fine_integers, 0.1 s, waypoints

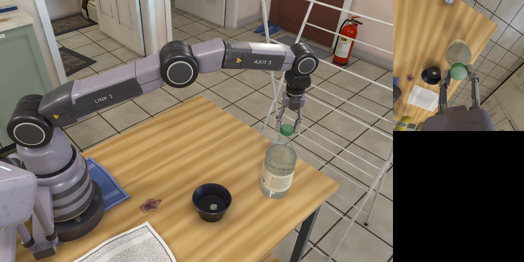R 607 -141 254, 1 0 -100, 88 -47 0, 34. Camera 132 -708 826, 27 72 -64, 93 -36 0
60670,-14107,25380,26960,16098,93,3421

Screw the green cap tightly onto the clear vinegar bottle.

60669,-14107,23580,28676,13115,50,28
